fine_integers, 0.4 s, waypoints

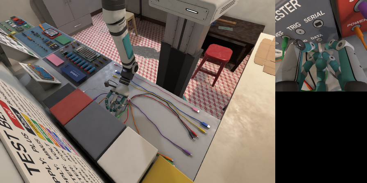R 583 37 43, 79 25 -56, -49 -29 -82, 23, tips 0 -29 147, 28 -9 147, 6 7 147, 12 -17 93, -8 -3 147. Base. Camera 717 393 669, -40 -44 -80, -72 70 -3
58283,3743,4304,-19199,12221,-7735,2323,0,-2867,14680,2775,-891,14704,577,676,14667,1238,-1733,9295,-838,-256,14677,0,0,0

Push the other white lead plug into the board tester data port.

57705,3668,4613,-19766,11853,-7922,2126,0,-2812,14698,2814,-896,14743,354,488,14493,1233,-1726,9321,-551,-167,14471,10,4,0
